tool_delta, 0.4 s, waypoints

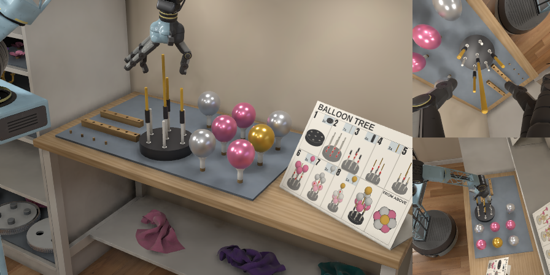R -142 593 1803, -11 98 13, -98 -9 -15, 105, tips 0 -65 176, 30 125 157, 0 63 178, -30 123 159. Camera 910, 0 43 90, 100 0 0

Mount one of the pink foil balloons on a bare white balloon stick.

R492504438501499501501t500500500i500500500m500500500r500502498
